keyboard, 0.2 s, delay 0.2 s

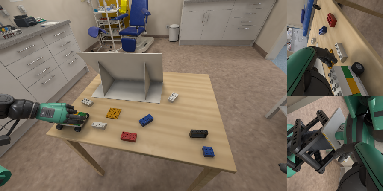R 212 250 26, -43 88 21, -44 0 -90, 76, tips 15 1 124, 24 92 125, 6 92 125, -10 40 66, -21 39 60. L -344 424 329, 10 84 53, -98 0 18, 78, tips 14 1 124, 23 -92 125, 6 -92 125, -10 -40 65, -22 -39 59. Base. Head 20 32. Camera 490, -5 68 73, 100 7 0

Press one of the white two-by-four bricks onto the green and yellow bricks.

L> a1 r9 w24 e2 z2 thumb -2 -1 0
